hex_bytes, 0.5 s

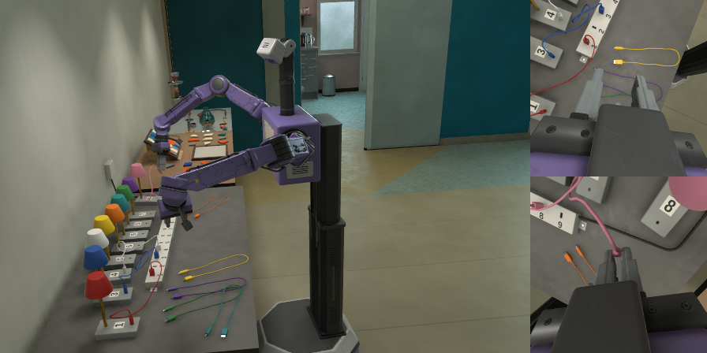R -532 743 2106, -7 94 -33, -59 23 77, 10. L -309 640 1316, -18 77 61, 94 -5 34, 40. Base. Camera 1757, -2 36 93, 100 4 0

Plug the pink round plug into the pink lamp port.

76DA67AB8769AA44ACFFF80080080080080080093D800800800
